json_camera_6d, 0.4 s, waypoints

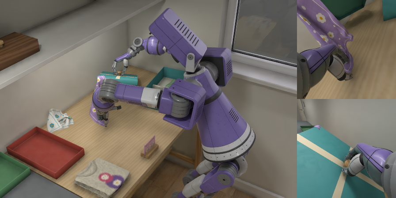R -178 -157 2230, -11 99 13, -99 -10 -6, 17, tips 16 33 123, 22 63 124, 3 68 124, -12 62 122. L -253 128 2081, -1 81 59, 31 56 -77, 44, tips 15 -17 124, 21 -76 126, 4 -76 125, -12 -77 121. Base. Camera 1281, 0 -83 -55
{"right": {"position": [-0.178, -0.157, 2.230], "rotation": [0.044, 0.135, -0.990, -0.993, -0.099, -0.058], "gripper": 0.017, "thumb": [0.016, 0.033, 0.123], "index": [0.022, 0.063, 0.124], "middle": [0.003, 0.068, 0.124], "ring": [-0.012, 0.062, 0.122]}, "left": {"position": [-0.253, 0.128, 2.081], "rotation": [0.952, -0.172, 0.254, 0.306, 0.564, -0.767], "gripper": 0.044, "thumb": [0.015, -0.017, 0.124], "index": [0.021, -0.076, 0.126], "middle": [0.004, -0.076, 0.125], "ring": [-0.012, -0.077, 0.121]}, "base": [0.000, 0.000, 0.000]}

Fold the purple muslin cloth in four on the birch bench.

{"right": {"position": [-0.178, -0.158, 2.230], "rotation": [0.045, 0.134, -0.990, -0.993, -0.100, -0.058], "gripper": 0.003, "thumb": [0.019, 0.058, 0.113], "index": [0.020, 0.045, 0.118], "middle": [0.005, 0.059, 0.122], "ring": [-0.012, 0.062, 0.122]}, "left": {"position": [-0.253, 0.135, 2.087], "rotation": [0.952, -0.172, 0.252, 0.305, 0.563, -0.768], "gripper": 0.044, "thumb": [0.015, -0.017, 0.124], "index": [0.021, -0.076, 0.125], "middle": [0.004, -0.076, 0.125], "ring": [-0.012, -0.077, 0.121]}, "base": [0.000, 0.000, 0.000]}
